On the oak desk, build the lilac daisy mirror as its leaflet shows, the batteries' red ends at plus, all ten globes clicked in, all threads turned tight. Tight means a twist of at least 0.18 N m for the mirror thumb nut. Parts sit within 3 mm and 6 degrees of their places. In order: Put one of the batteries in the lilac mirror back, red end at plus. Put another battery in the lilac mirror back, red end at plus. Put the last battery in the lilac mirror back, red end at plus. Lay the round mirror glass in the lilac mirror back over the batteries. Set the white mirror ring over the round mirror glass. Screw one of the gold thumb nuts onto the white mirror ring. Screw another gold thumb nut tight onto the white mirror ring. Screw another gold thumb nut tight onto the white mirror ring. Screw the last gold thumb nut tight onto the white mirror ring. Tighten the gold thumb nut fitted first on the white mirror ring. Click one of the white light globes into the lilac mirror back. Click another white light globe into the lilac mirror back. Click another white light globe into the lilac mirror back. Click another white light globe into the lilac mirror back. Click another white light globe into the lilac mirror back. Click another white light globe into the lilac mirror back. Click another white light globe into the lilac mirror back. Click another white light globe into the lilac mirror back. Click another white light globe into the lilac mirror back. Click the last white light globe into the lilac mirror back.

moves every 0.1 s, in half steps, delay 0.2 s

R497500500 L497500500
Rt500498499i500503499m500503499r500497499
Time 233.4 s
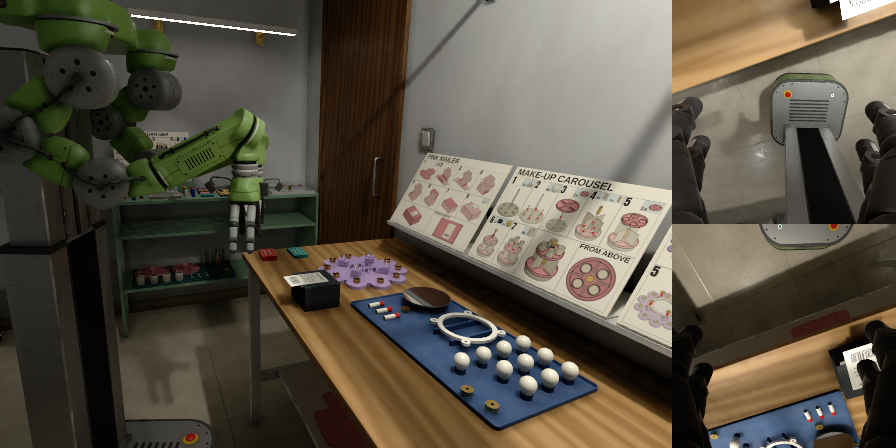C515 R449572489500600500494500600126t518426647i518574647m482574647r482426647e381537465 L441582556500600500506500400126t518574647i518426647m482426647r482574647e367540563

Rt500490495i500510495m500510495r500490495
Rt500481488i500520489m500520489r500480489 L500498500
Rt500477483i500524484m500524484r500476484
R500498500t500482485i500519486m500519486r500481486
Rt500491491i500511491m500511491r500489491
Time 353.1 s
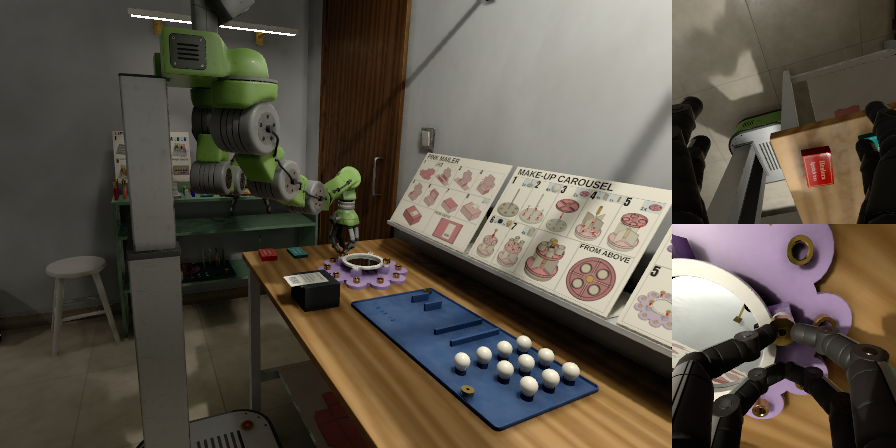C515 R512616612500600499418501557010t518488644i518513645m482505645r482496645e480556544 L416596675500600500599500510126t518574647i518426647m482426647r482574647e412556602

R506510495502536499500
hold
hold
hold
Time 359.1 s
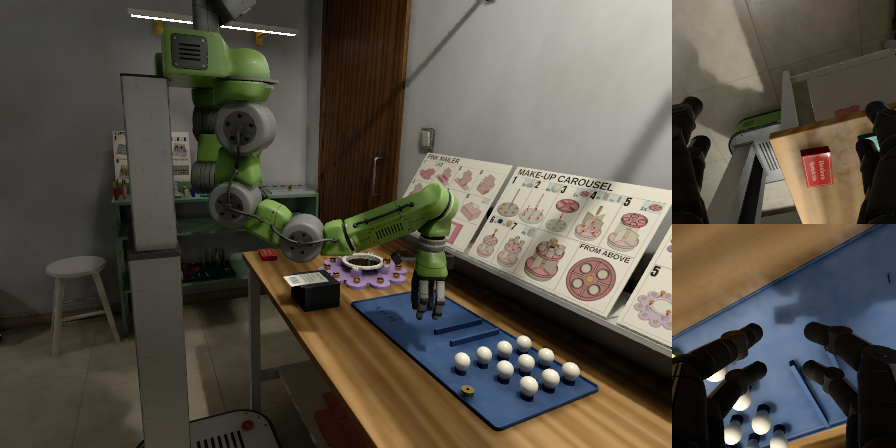C515 R557607474500600501499499600033t518476647i518524647m482524647r482476647e484567480 L417596676500600500599500510126t518574647i518426647m482426647r482574647e412556602

R532502393499492498500
R532504393499492498500
R531516399499494498500
R528524408499494498500
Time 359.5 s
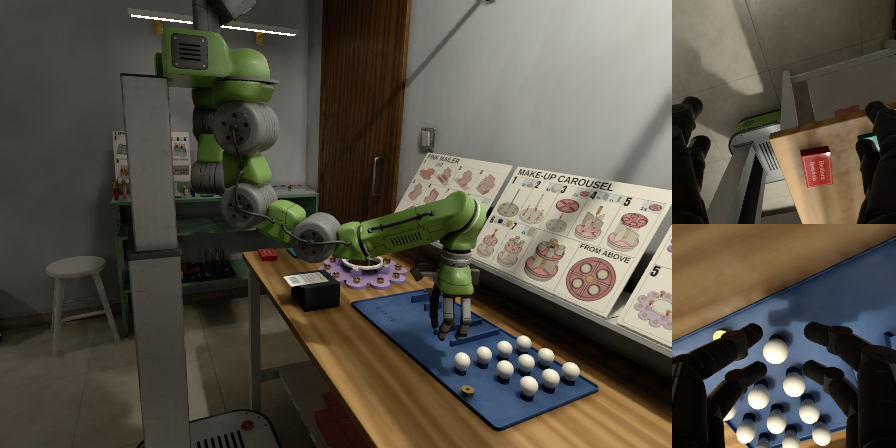C515 R564608452499600500494499600033t518476647i518524647m482524647r482476647e492564471 L417596676500600500599500510126t518574647i518426647m482426647r482574647e412556602

R517532440
R507532472
R501524494
R500510500
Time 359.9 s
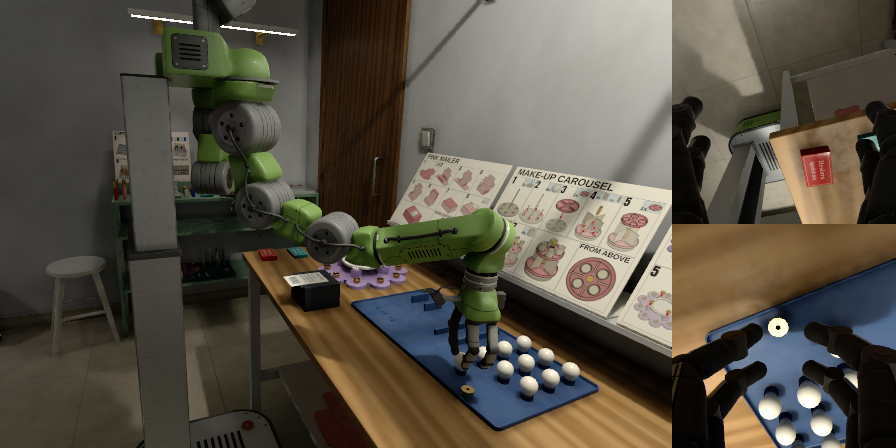C515 R570612434499600501490499599033t518476647i518524647m482524647r482476647e500561462 L417596675500600500599500510126t518574647i518426647m482426647r482574647e412556602

hold
hold
hold
hold
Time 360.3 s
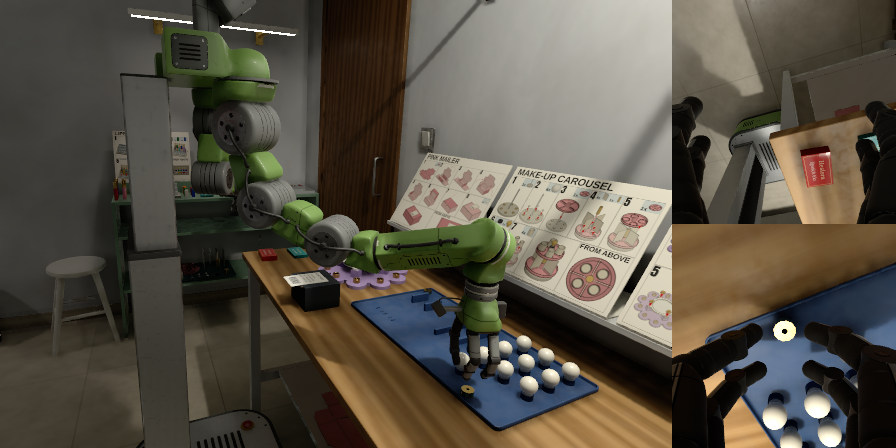C515 R570616433500600500490500599033t518476647i518524647m482524647r482476647e500563462 L417596676500600500599500510126t518574647i518426647m482426647r482574647e412556602

hold
R498500501
hold
R498500501
hold
R497500500
hold
R503502500500498500500
R512508503500492500500
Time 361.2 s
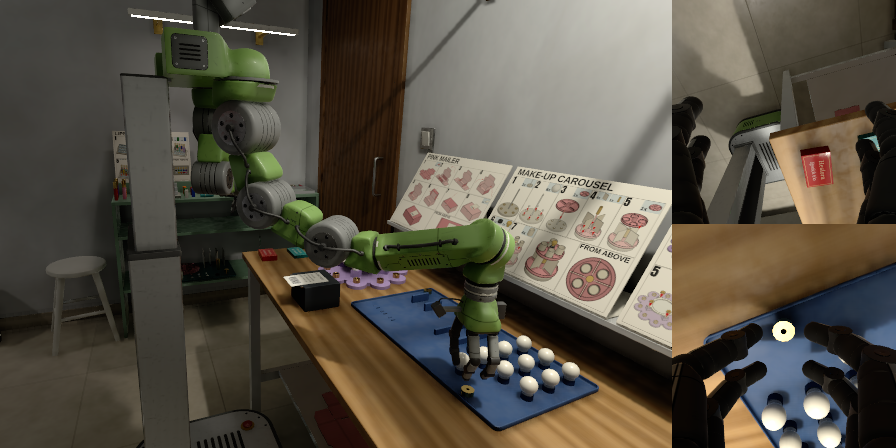C515 R570616433500600500490500599033t518476647i518524647m482524647r482476647e499563462 L417596675500600500599500510126t518574647i518426647m482426647r482574647e412556602

R518514504500488500500
R521518504500488500500
R517520502499492498500
R508522501500496497500
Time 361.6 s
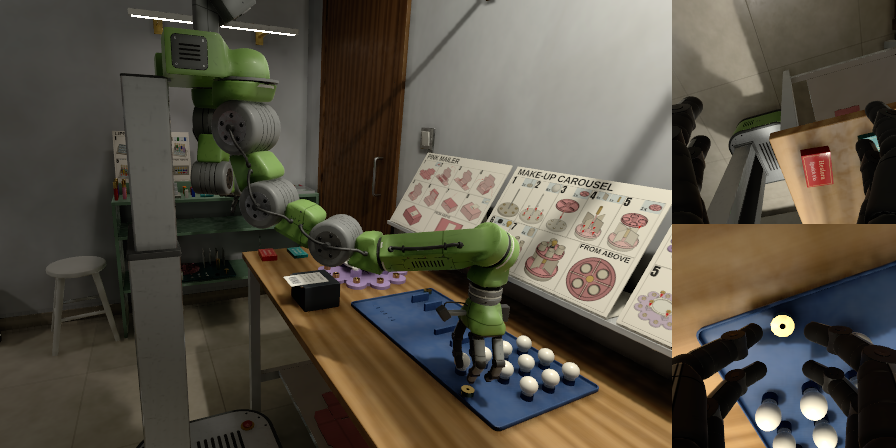C515 R573618434499600500484500599033t518476647i518524647m482524647r482476647e501562462 L417596675500600500599500510126t518574647i518426647m482426647r482574647e412556602

R499528498
R496530498
R497534500
R498530501
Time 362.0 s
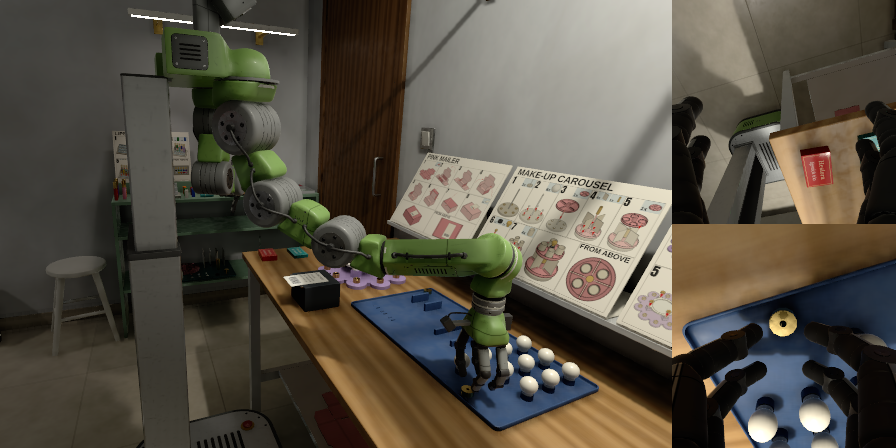C515 R575624434500600500481500598033t518476647i518524647m482524647r482476647e503563462 L417596675500600500599500510126t518574647i518426647m482426647r482574647e412556602

R498522501t500505500i500495500m500495500r500505500
hold
R499500498t500505500i500495500m500495500
Rt500505500i500495500m500495500r500505500
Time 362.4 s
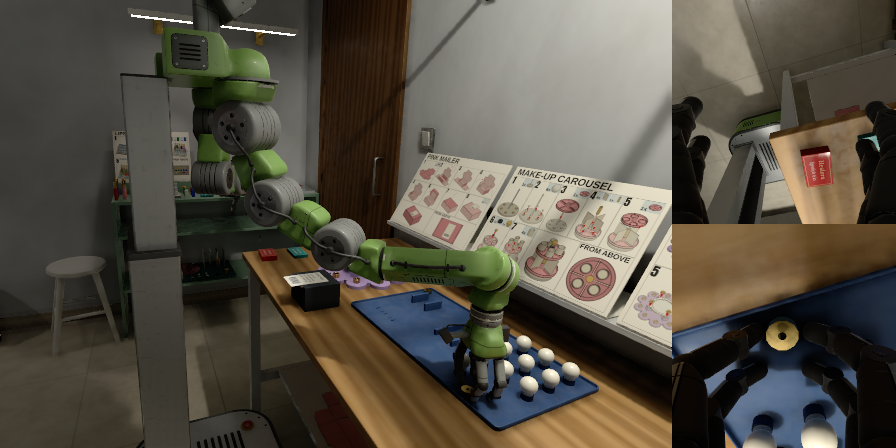C515 R575629434500600500481500598028t518478647i518523647m482522647r482478647e503565462 L417596675500600500599500510126t518574647i518426647m482426647r482574647e412556602

Ri500495500
Rt500507497i500488496m500490496r500510496
Rt500515493i500477490m500480491r500520491
Rt500519490i500470485m500475487r500525487
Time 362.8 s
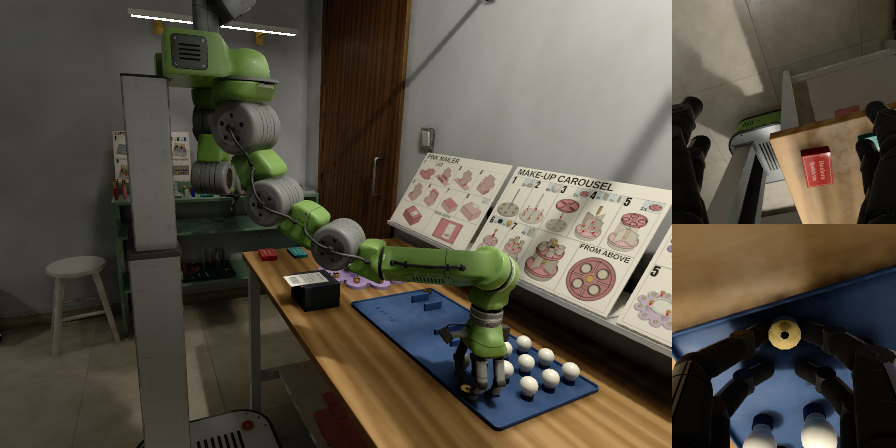C515 R575629434500600500481500598022t518482647i518520647m482516646r482484646e503565462 L417596676500600500599500510126t518574647i518426647m482426647r482574647e412556602

R499490498t500519491m500482490r500518490
R497470500t500521490i500469485m500483491r500517491
R496442505500484500500t500521491
R492420513500458500500
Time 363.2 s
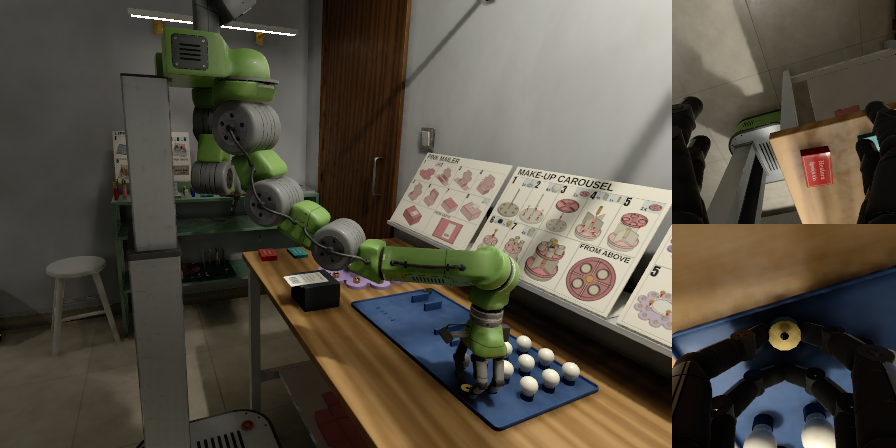C515 R575628434500600500481500598019t518483646i518518646m482505641r482495641e503565462 L417596675500600500599500510126t518574647i518426647m482426647r482574647e412556602

R485412534500432500500
R474424562498412501500
R466446588500404503500t500520491i500470486m500484492r500516492
R460468600500406503500
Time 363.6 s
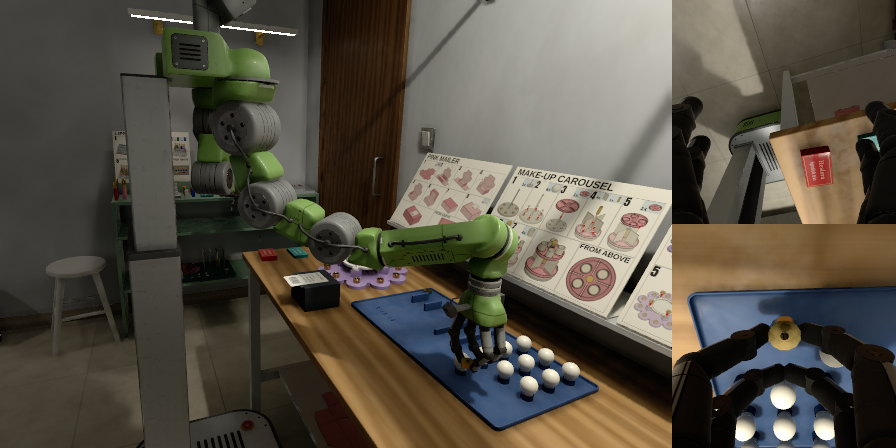C515 R573613438501600500450501587019t518484646i518518646m482505642r482495642e501562464 L417596675500600500599500510126t518574647i518426647m482426647r482574647e412556602

R458484607501412502500i500472487m500485492r500515492
R456494608501416502500t500518492i500472488m500486493r500514493
R456498608501418502500i500473488m500487493r500513493
R458500607500420503500t500517493i500474489m500487494r500513494
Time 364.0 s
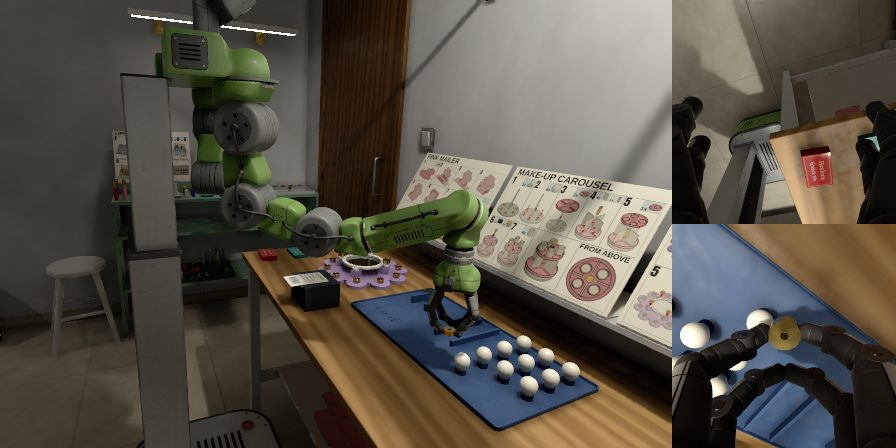C515 R565607459501600499408501539019t518484646i518518646m482505642r482495642e492561473 L417596676500600500599500510126t518574647i518426647m482426647r482574647e412556602

R458502607500420503500m500488494r500512494
R458500610502420503500
R456500608502418503500
R456500608501420502500i500476490m500489495r500511495
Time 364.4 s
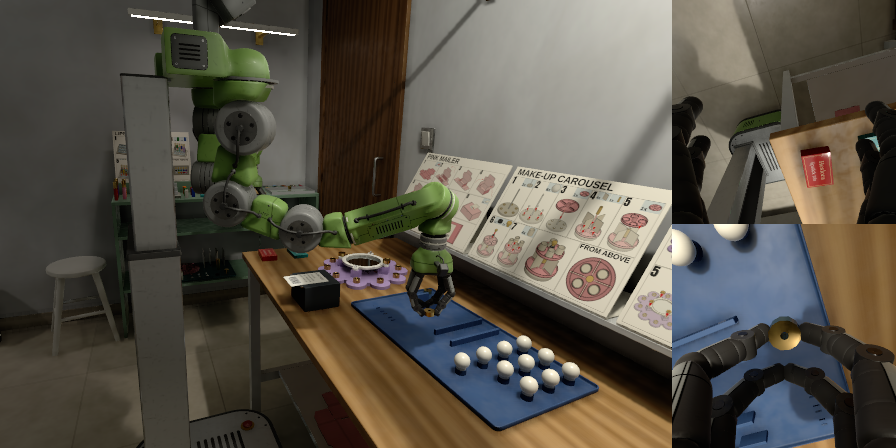C515 R557607481501600499401501483019t518483646i518518646m482505642r482494642e482562481 L417596676500600500599500510126t518574647i518426647m482426647r482574647e412556602

R456500608503420500500t500516494
R458500607503420500500m500490495r500510495
R460500606501420502500i500477491e481486522 Le500502500
R457500605501420502500t500515494i500478492m500491496r500509496
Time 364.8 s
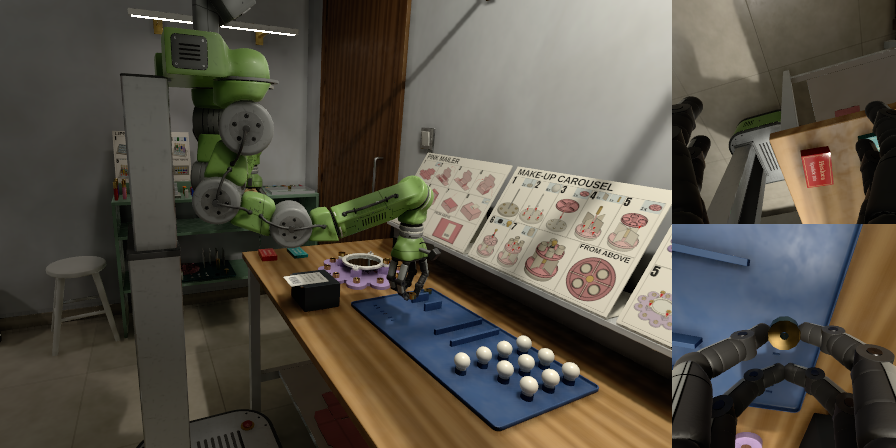C515 R548607503500600500426500432019t518483646i518518646m482506642r482494642e475561487 L417596676500600500599500510126t518574647i518426647m482426647r482574647e412556602

R457500605501422502500t500514494i500480492m500492496r500508496
R457500605503422500500t500513495i500481493m500494497r500506497
R460498606503422500500t500512496i500482494m500495498r500505498
R460498606503420500500t500511496i500483494m500496498e505500534
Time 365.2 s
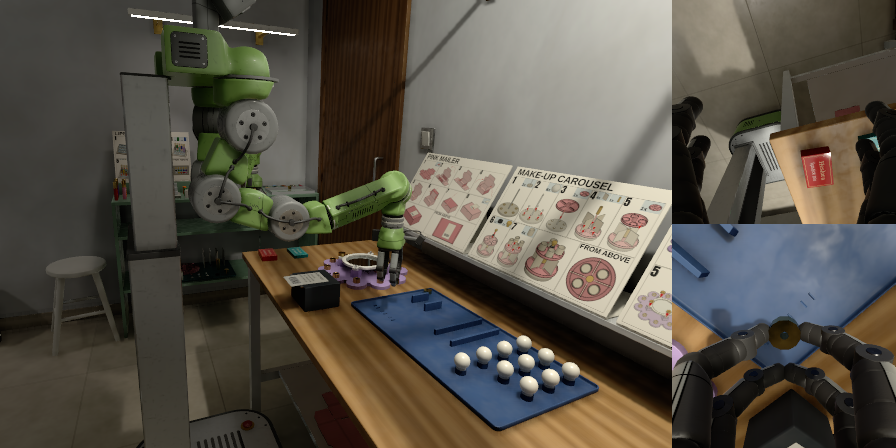C515 R539607525500600499474499403019t518483646i518518646m482506643r482494643e471559492 L417596676500600500599500510126t518574647i518426647m482426647r482574647e412556602

R458500604501420502500r500504498
R457500605501420502500t500510496i500485495m500497499r500503499
R458498604503422500500i500486495m500498499r500502499
R460500603503424500500t500509496r500501499
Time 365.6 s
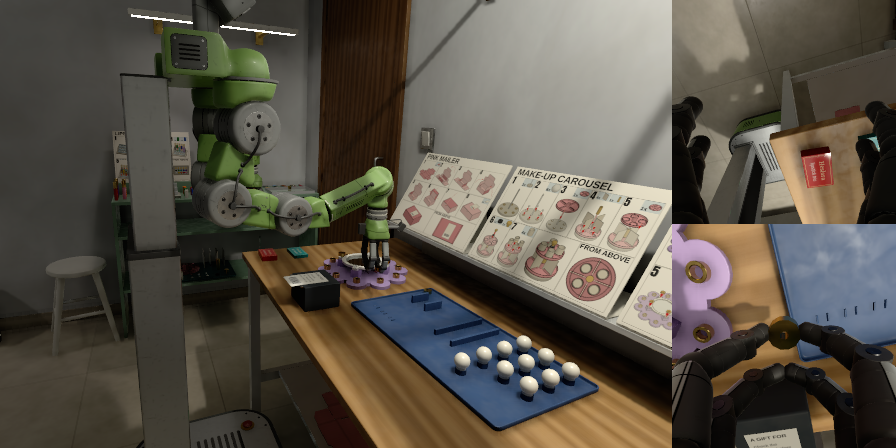C515 R531607547500600499531499405020t518483647i518519647m482506643r482494643e472558499 L417596676500600500599500510126t518574647i518426647m482426647r482574647e412556602

R461506597503426500500i500487495m500499499
R463514593503430500500
R470520573503444500500t500512496i500483494m500495498r500506498
R481524547503464500500t500515494i500478491m500490496r500510496
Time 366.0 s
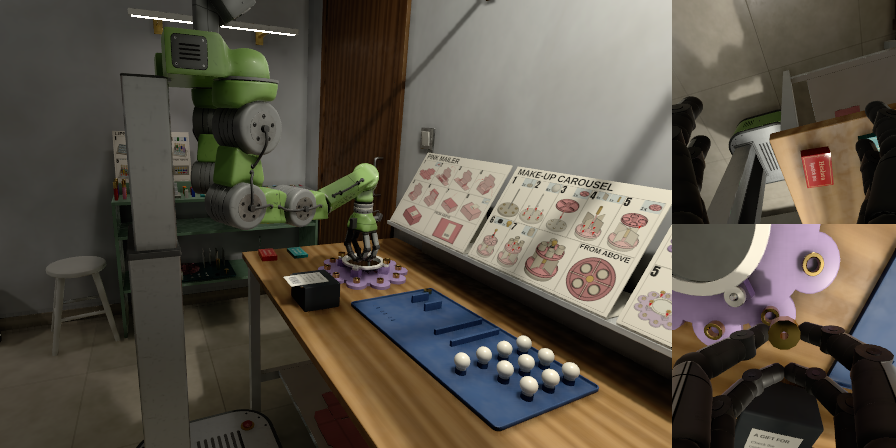C515 R522608568500600499575499434020t518483646i518519647m482507643r482493643e474555509 L417596676500600500599500510126t518574647i518426647m482426647r482574647e412556602

R490522523503482500500t500517494i500476490m500488495r500511495
R496514508503492500500t500515494i500477490m500490495r500510495
R498506501t500514494i500479491m500492496r500508496
Rt500512495i500482493m500495497r500506497
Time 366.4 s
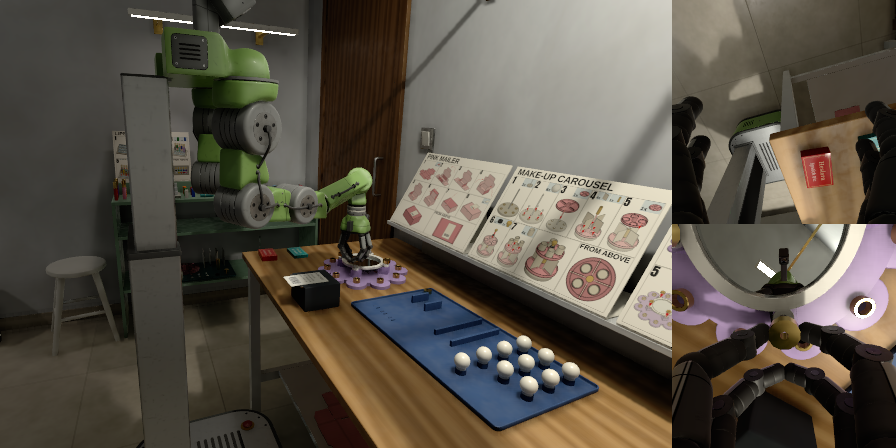C515 R519613578500600499589500454019t518483647i518518646m482506643r482494643e474555515 L417596676500600500599500510126t518574647i518426647m482426647r482574647e412556602

R500498497502500499500t500511496i500484494m500496498r500504498
Rt500510496i500485494m500497498r500503498
R499498498m500497499r500503499
Ri500485495r500503499
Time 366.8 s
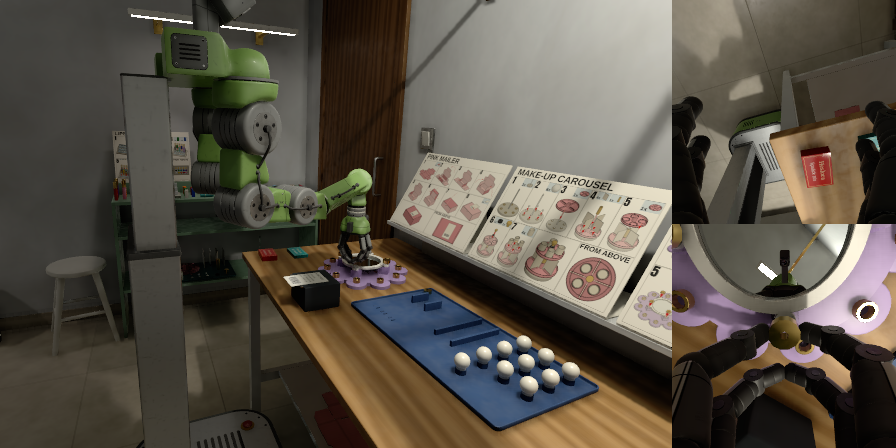C515 R519613578500600500589500455020t518483647i518518646m482506643r482494643e474556515 L417596676500600500599500510126t518574647i518426647m482426647r482574647e412556602

Rt500511496i500484494m500496498r500504498
R499500496t500512496i500483494m500495498r500505498
hold
Ri500484494r500504498
hold
Rt500510496i500486495m500498499r500502499
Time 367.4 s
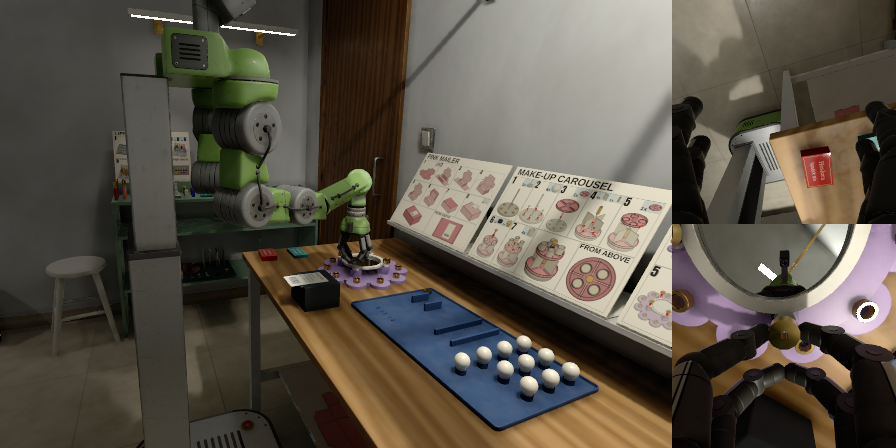C515 R519613578500600500589500455020t518483647i518518646m482506643r482494643e474556515 L417596676500600500599500510126t518574647i518426647m482426647r482574647e412556602

R500498497500496500500t500509497i500487496m500499500r500501500
R504502495500474500500
R506506495500452500500r500501500
R506512495500446500500t500508497i500488496m500499500r500501500
R506512495500454500500i500489496m500500499r500500499
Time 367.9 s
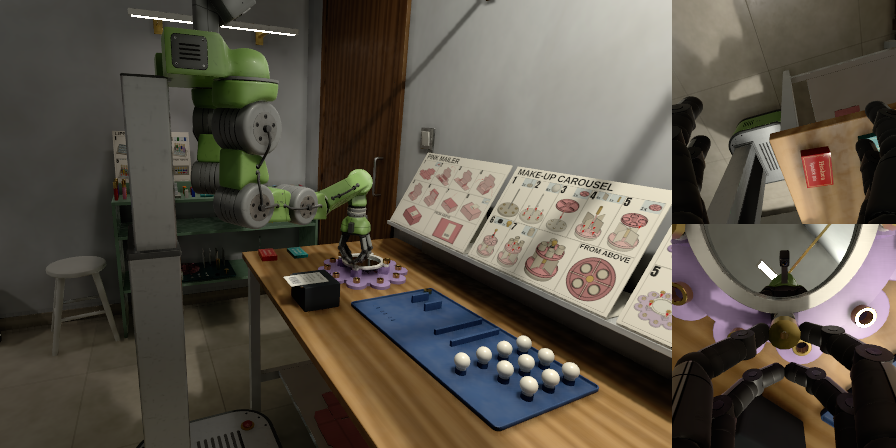C515 R519614577500600500594500465020t518483647i518519647m482507643r482493643e474555515 L417596676500600500599500510126t518574647i518426647m482426647r482574647e412556602

R504514495500472500500t500507497m500501500r500499500
R500514497i500490496
R499510498t500509497i500488496m500499500r500501500
R499502498502510499500t500512495i500483493m500494497r500506497
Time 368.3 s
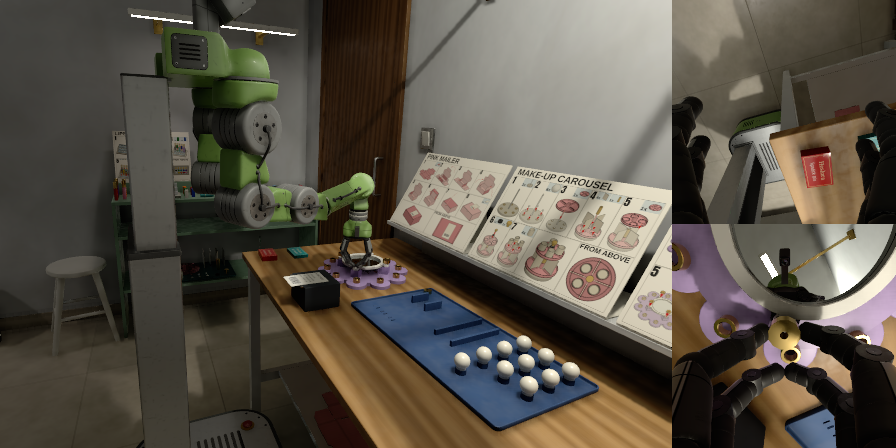C515 R521617577500600499600500492020t518482647i518519647m482508643r482492643e475555515 L417596676500600500599500510126t518574647i518426647m482426647r482574647e412556602

R492500499502550499500t500514495i500479492m500490496r500510496
R487500502500594500500
R485500506500618500500m500492497r500508497
R486500508500624500500t500513495i500481493m500494497r500507497
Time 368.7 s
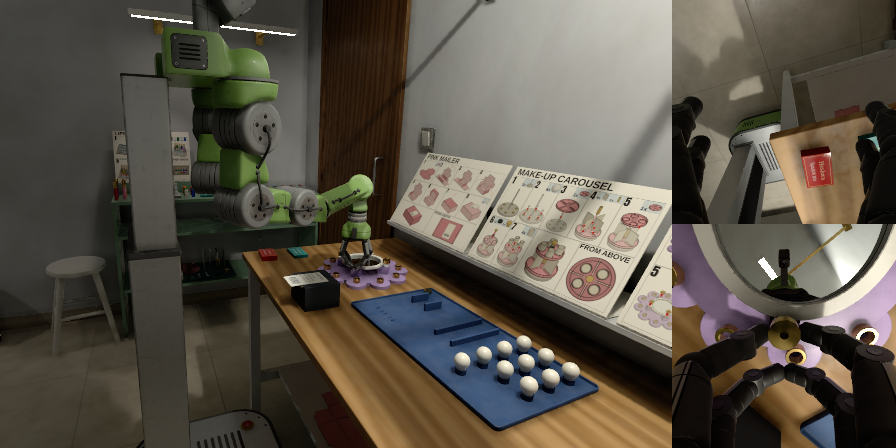C515 R520618577500600500595500470020t518483647i518519646m482506643r482494643e475556515 L417596676500600500599500510126t518574647i518426647m482426647r482574647e412556602

R488500511500624500500t500512495i500483494m500495497r500505497
R492500513500626500500t500511496i500485495m500497498r500503498
R496498515500626500500i500486495m500498499r500502499
R499498516500624500500m500497499r500503499
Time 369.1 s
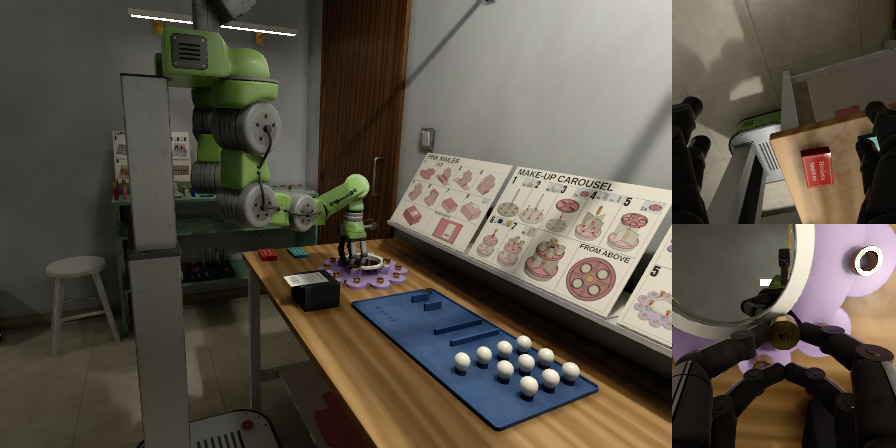C515 R517618580500600500538500407020t518482647i518518646m482506643r482494643e474560516 L417596676500600500599500510126t518574647i518426647m482426647r482574647e412556602

R504500515500624500500t500512495i500484494m500495498r500505498
R507500512500624500500
R510500510502626499500
R513498508502626499500t501513495
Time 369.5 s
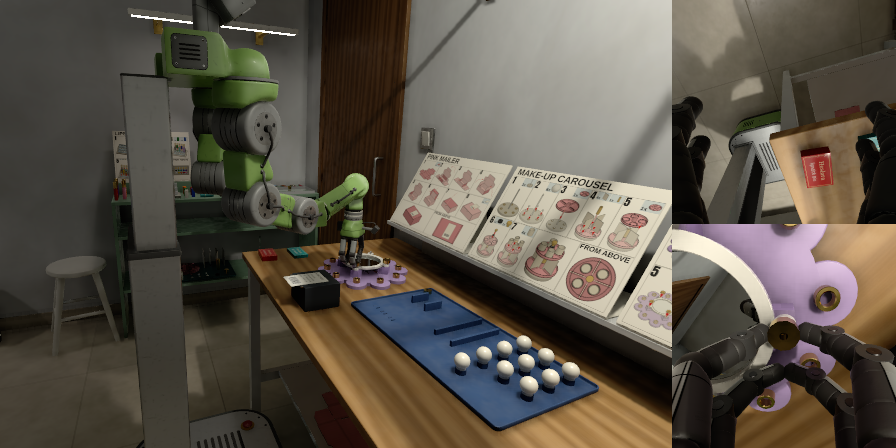C515 R517618584500600500452500412020t518482647i518518646m482506643r482494643e475563519 L417596676500600500599500510126t518574647i518426647m482426647r482574647e412556602

R516498505500624500500t501514495i500482493m500493497r500507497
R517500502501624502500i500481493
R518498497500624500500
R517498492500626500500i500482493
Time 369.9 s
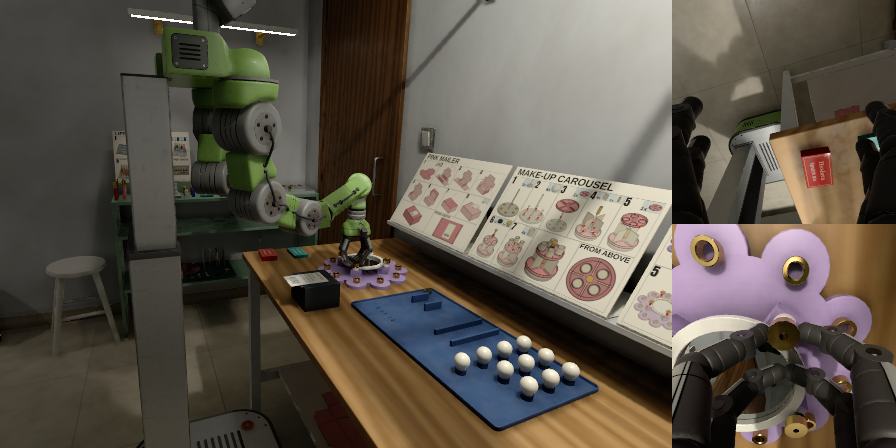C515 R520618586500600500402500481020t518482647i518518646m482506643r482494643e477565522 L417596676500600500599500510126t518574647i518426647m482426647r482574647e412556602

R516500488500624500500
R514498485502624499500t500513495i500483494m500495498r500505498
R510498483502624499500
R507498480500624500500t500511495i500484494m500496498r500504498
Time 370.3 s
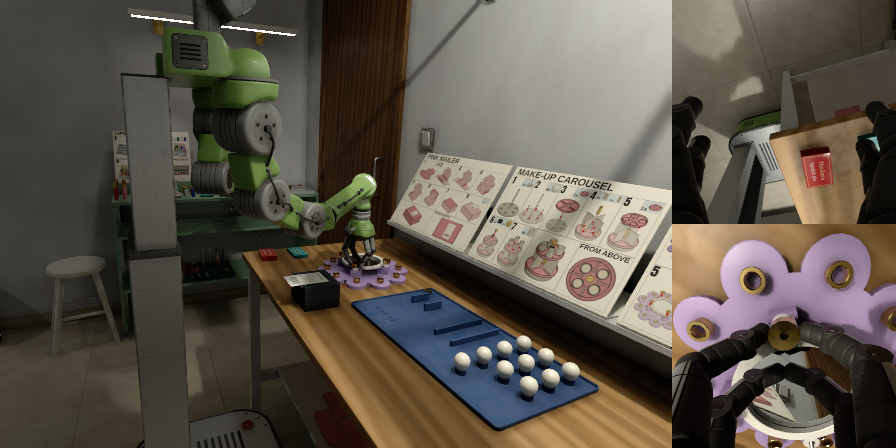C515 R524618585500600500423500564020t519483647i518518646m482506643r482494643e480567523 L417596676500600500599500510126t518574647i518426647m482426647r482574647e412556602

R503498480501626502500t500511496i500485495m500497499r500503499
R500500480500624500500t500510496
R494498479500624500500t500511496i500484494m500496498r500504498
R491498482500622500500
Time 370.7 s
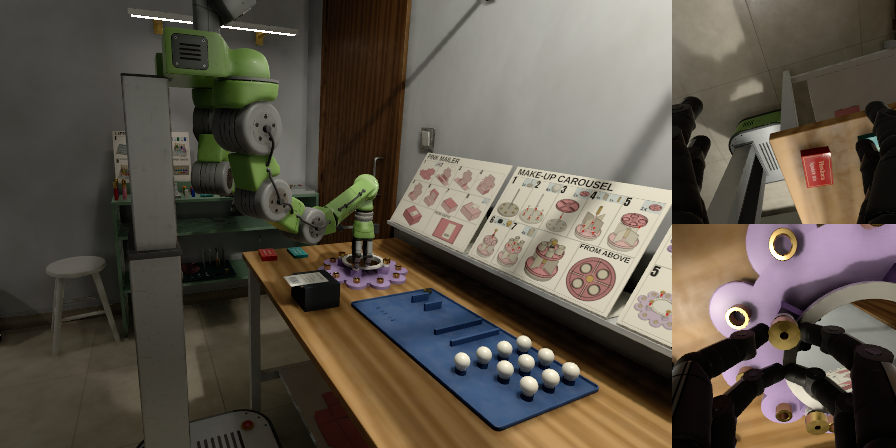C515 R526618581500600500502500600020t518483647i518519647m482506643r482494643e480570521 L417596676500600500599500510126t518574647i518426647m482426647r482574647e412556602

R490500483500618500500
R488498487500606500500
R490498490500572500500
R495498494500536500500
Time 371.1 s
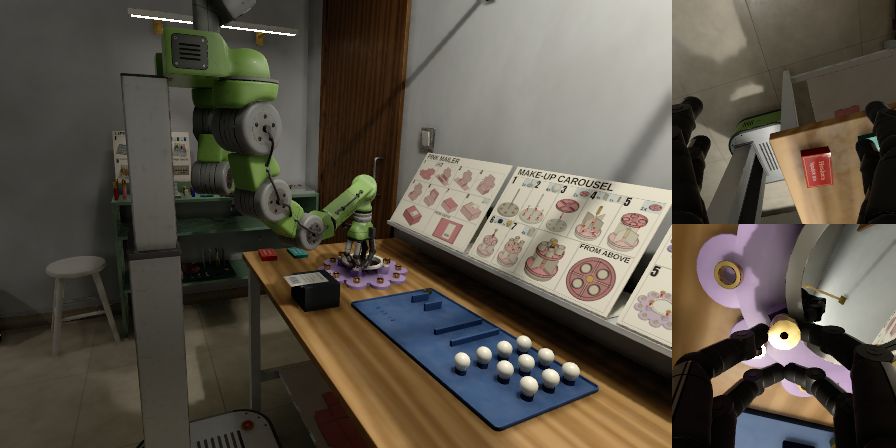C515 R524618578500600500576500565020t518483647i518519647m482506643r482494643e479574519 L417596676500600500599500510126t518574647i518426647m482426647r482574647e412556602

R498500497500514500500
hold
hold
R500498497501496502500t500509497i500488496m500497499r500503499
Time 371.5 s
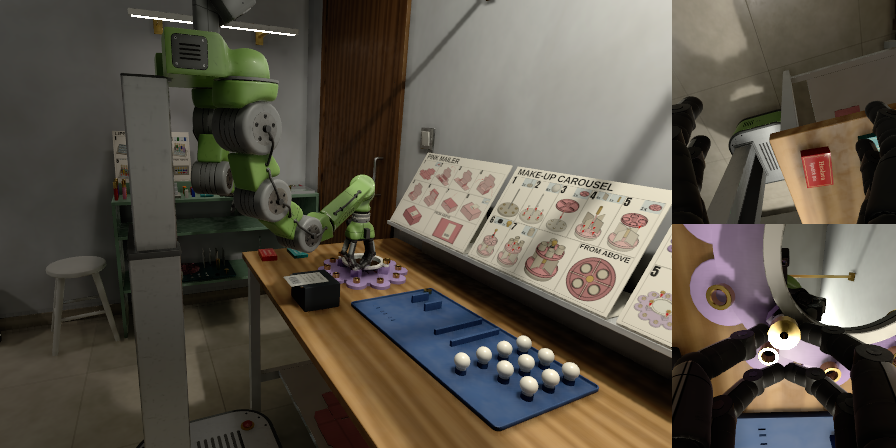C515 R523618578500600500590500543020t518483647i518519646m482506643r482494643e478575518 L417596676500600500599500510126t518574647i518426647m482426647r482574647e412556602

R502498499500490500500t500503499i500496499m500499500r500501500
R502498499500482500500t500499500i500501500m500501500r500499500
R503498500500468500500t500499500m500501500r500499500
R508500504500432500500t500499500i500502500m500502500r500498500
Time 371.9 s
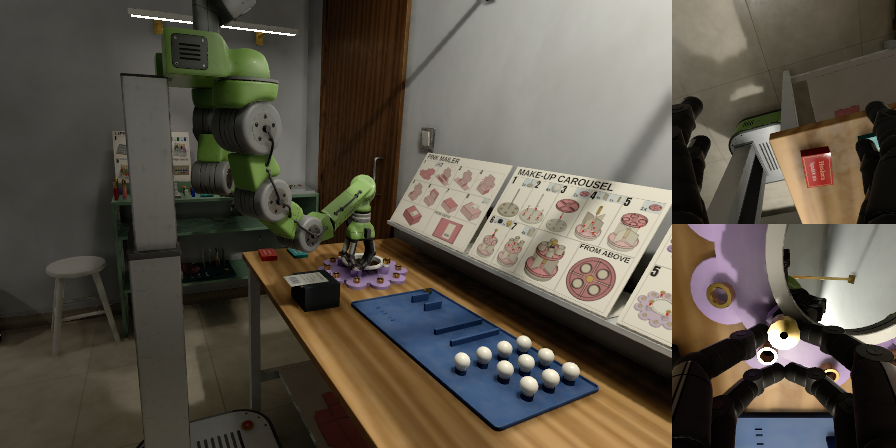C515 R523618578500600500588500547021t518482647i518519647m482507643r482493643e478575518 L417596676500600500599500510126t518574647i518426647m482426647r482574647e412556602

R510500510500400500500t500498500i500502500m500503500r500497500
R510498513500384500500t500495500i500505500m500508501r500492501
R506498515500380500500i500503500m500511502r500489502
R502498516500378500500t500498500i500501500m500511503r500489503
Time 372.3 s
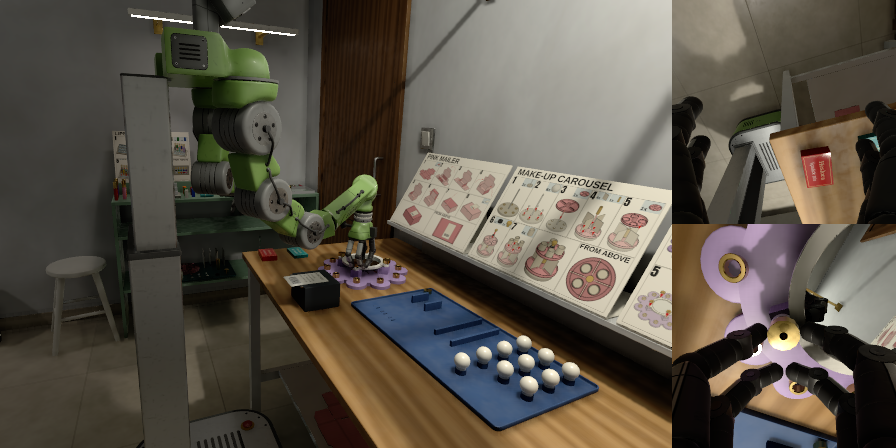C515 R525618579500600500552500585026t518479647i518522647m482509643r482491643e479573519 L417596676500600500599500510126t518574647i518426647m482426647r482574647e412556602

R496498515502378499500m500508502r500492502
R494498515503380500500
R491500512500380500500m500503501r500497501
R488498511500380500500
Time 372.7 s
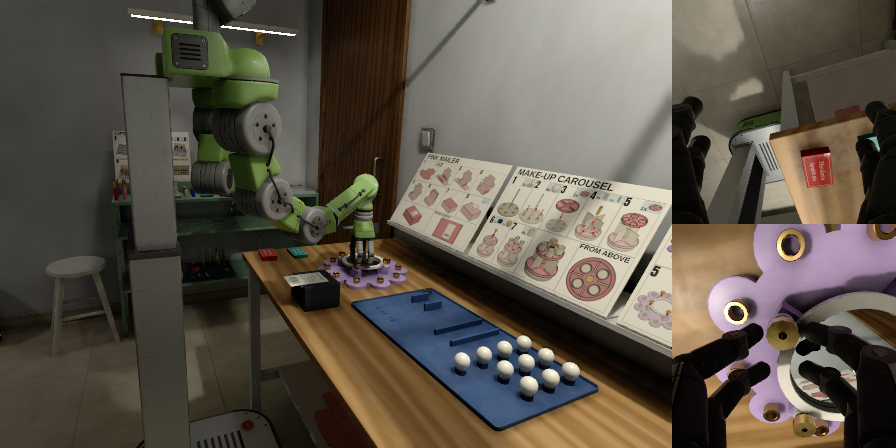C515 R525618583500600500469500595032t518476647i518524647m482521646r482479646e480570522 L417596676500600500599500510126t518574647i518426647m482426647r482574647e412556602

R484498509500380500500
R482498506500378500500
R481498502500378500500
R480498497502380499500
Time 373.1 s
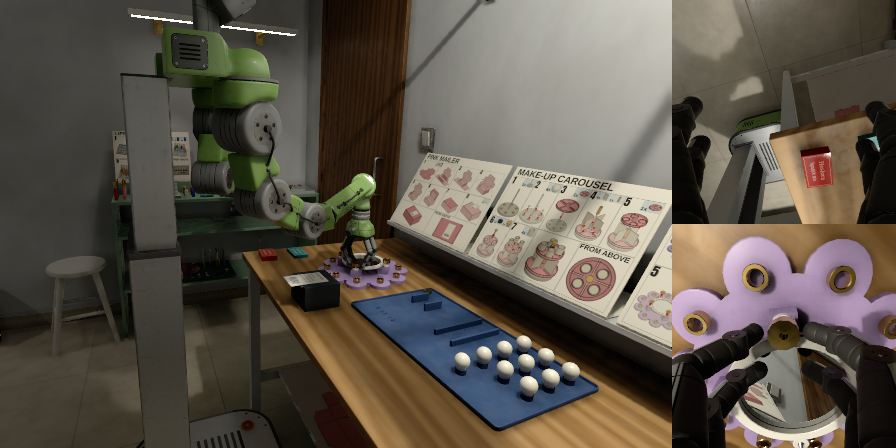C515 R523618586500600500408500538031t518476647i518524647m482523647r482477647e480567523 L417596676500600500599500510126t518574647i518426647m482426647r482574647e412556602

R481498494502380499500
R483500490500380500500
R485498486500380500500
R487500482500380500500
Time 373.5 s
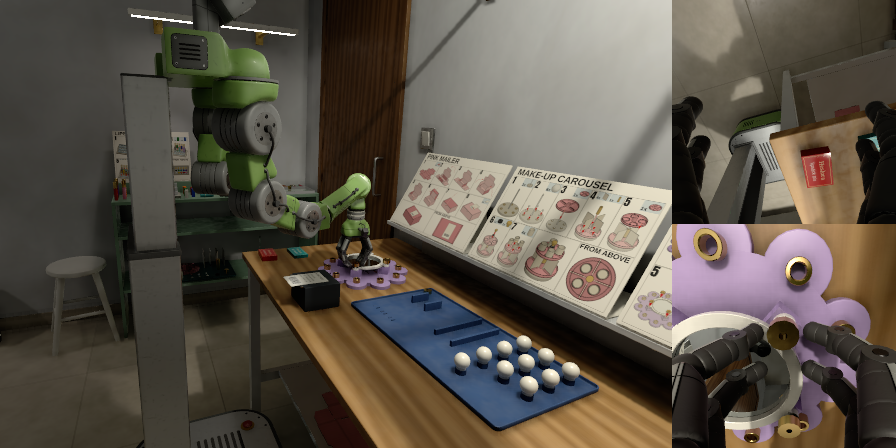C515 R519618586500600500411501455031t518476647i518524647m482523647r482477647e477566522 L417596676500600500599500510126t518574647i518426647m482426647r482574647e412556602

R490498483500378500500
R493500480500378500500
R497498480500380500500
R502500479500380500500
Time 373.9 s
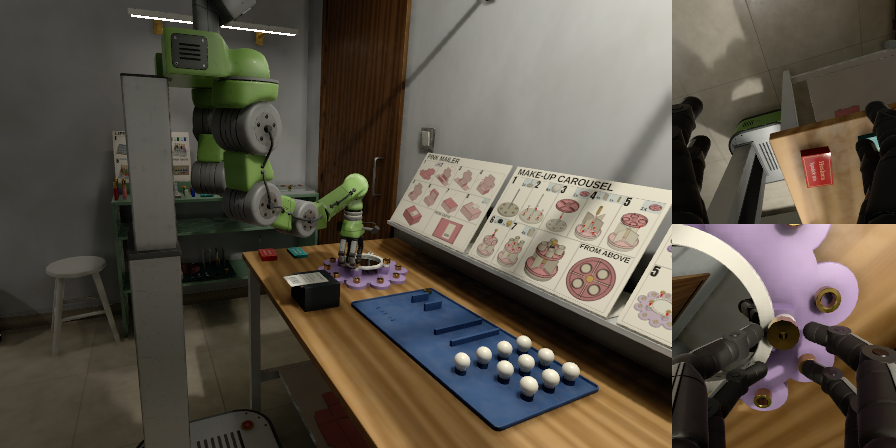C515 R517618583500600500476500403031t518476647i518524647m482523647r482477647e475565519 L417596676500600500599500510126t518574647i518426647m482426647r482574647e412556602

R506498481500378500500
R510498483500378500500
R511498484500388500500t500504500i500497500m500497500r500503500
R507500490500428500500t500506500i500494500m500494500r500505500
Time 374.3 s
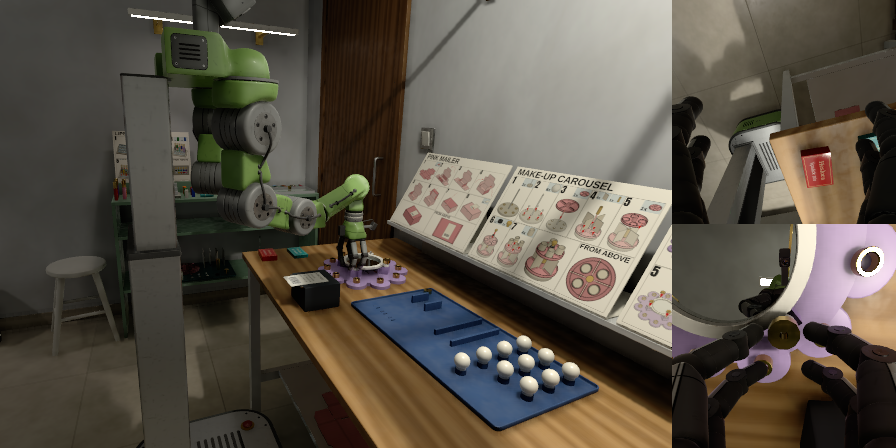C515 R517618579500600500558500419031t518476647i518524647m482523647r482477647e474563516 L417596676500600500599500510126t518574647i518426647m482426647r482574647e412556602

R501500494t500506500r500506500
R499498498500500500500t500505500i500494500m500495500r500505500
R497498500500514500500t500508497i500489496m500490496r500510496
R494498502500552500500t500516493i500478490m500480491r500520491
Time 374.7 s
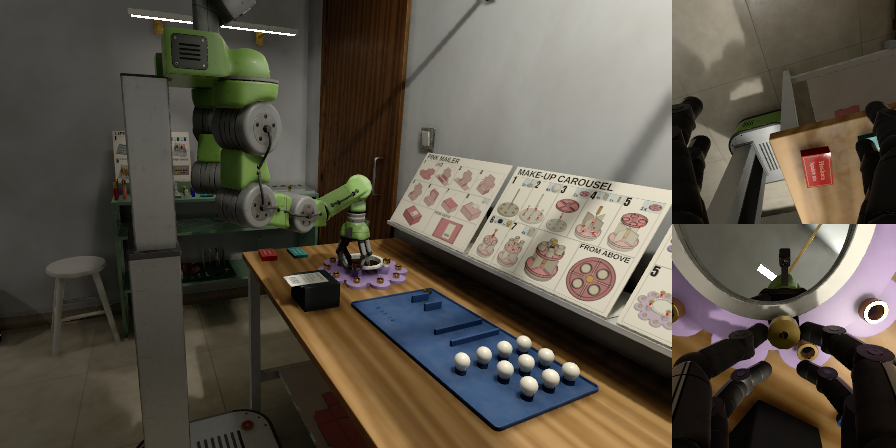C515 R519618578500600500587500450023t518481647i518520647m482518647r482482647e474561515 L417596676500600500599500510126t518574647i518426647m482426647r482574647e412556602

R490498507500592500500t500518491i500474487m500478489r500521489
R490498513500614500500t500516493i500478490m500488494r500512494
R492498516500620500500t500515493i500480491m500492496r500507496
R496498515502622499500i500479490r500508496
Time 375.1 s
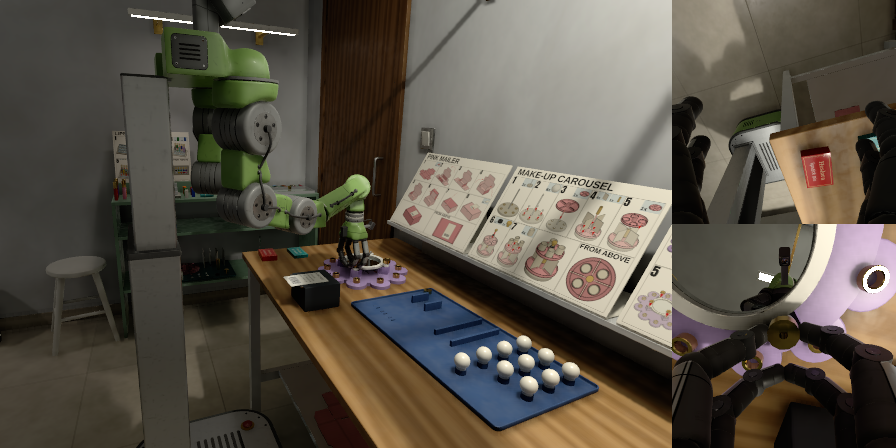C515 R517618579499600500556500417019t518483646i518518646m482505642r482494642e474562516 L417596676500600500599500510126t518574647i518426647m482426647r482574647e412556602

R499498516500620497500t501516493i500478490m500491496r500509496
R504496515500620500500t501517493i500476489m500489495r500511495
R506496515500620500500t501519491i500474488m500487493r500514493
R511496512500620500500t500520491i500473487m500486493
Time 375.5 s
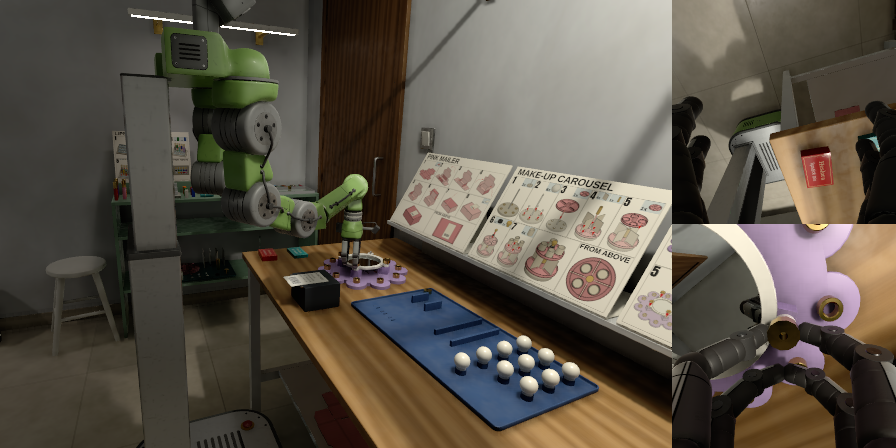C515 R517618583500600500475500403019t518482646i518518646m482505642r482494642e475565518 L417596676500600500599500510126t518574647i518426647m482426647r482574647e412556602

R512496509500620500500t500519492i500474488m500487493
R516496505500622500500r500513494
R517496502500622500500
R516496498499620498500
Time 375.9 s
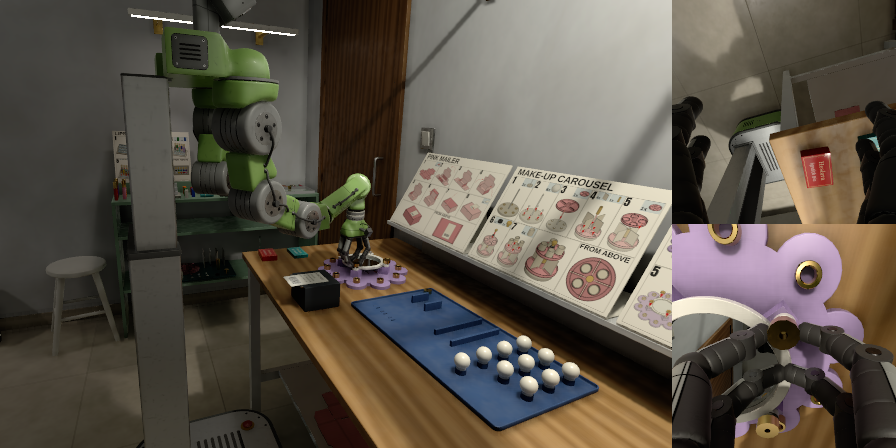C515 R519618586500600500410499456019t518483646i518518646m482505642r482494642e477567522 L417596676500600500599500510126t518574647i518426647m482426647r482574647e412556602

R516496495499620498500t500518492i500475488m500488494r500511494
R516496491500620500500t500517492i500476489m500489494
R515496486502620499500t500517493i500477490m500490495r500510495
R511496484500620500500
